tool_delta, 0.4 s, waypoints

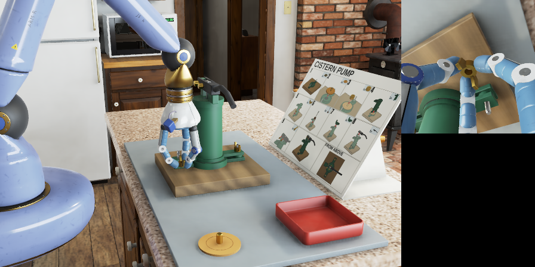R -50 382 998, 1 100 0, -74 0 68, 14, tips 0 -15 146, 14 8 146, -12 7 145. Base. Camera 1377, 0 30 95, 100 2 0

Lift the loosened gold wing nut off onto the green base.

R502498531500501501486t500504498i496495497m502499499 B500500500
